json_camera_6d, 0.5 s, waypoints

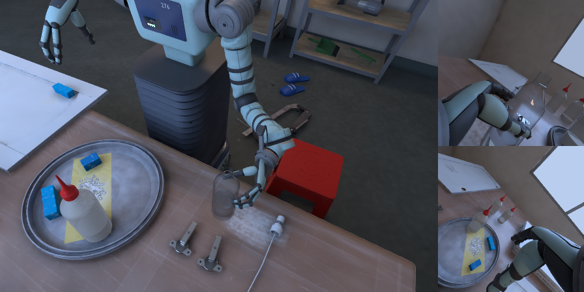R -325 -217 573, -5 64 76, -48 66 -59, 81, tips 13 -10 103, 18 89 104, 3 90 105. L 32 108 649, -94 33 -5, -29 -74 61, 64, tips 13 -3 106, 18 -77 107, 4 -81 106. Camera 679, 5 -65 -76
{"right": {"position": [-0.325, -0.217, 0.573], "rotation": [0.878, 0.392, -0.273, -0.476, 0.656, -0.586], "gripper": 0.081, "thumb": [0.013, -0.010, 0.103], "index": [0.018, 0.089, 0.104], "middle": [0.003, 0.090, 0.105]}, "left": {"position": [0.032, 0.108, 0.649], "rotation": [-0.167, -0.584, -0.794, -0.294, -0.739, 0.606], "gripper": 0.064, "thumb": [0.013, -0.003, 0.106], "index": [0.018, -0.077, 0.107], "middle": [0.004, -0.081, 0.106]}}

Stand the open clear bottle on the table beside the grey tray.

{"right": {"position": [-0.325, -0.217, 0.573], "rotation": [0.878, 0.392, -0.274, -0.475, 0.656, -0.587], "gripper": 0.081, "thumb": [0.013, -0.010, 0.103], "index": [0.018, 0.089, 0.104], "middle": [0.003, 0.090, 0.105]}, "left": {"position": [0.016, 0.115, 0.647], "rotation": [-0.169, -0.582, -0.795, -0.294, -0.741, 0.604], "gripper": 0.067, "thumb": [0.013, 0.006, 0.105], "index": [0.018, -0.074, 0.106], "middle": [0.004, -0.072, 0.106]}}
